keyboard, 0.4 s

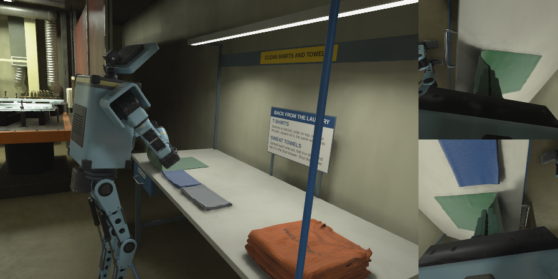R -283 481 1792, 24 91 35, -80 38 -45, 3. L -418 476 2020, 37 92 14, 80 -39 45, 2. Base. Camera 1404, 1 20 98, 100 -6 0

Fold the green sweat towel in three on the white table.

R> a32 f50 s19 k3 j6 z3 L> a32 f50 s18 k4 j6 x2
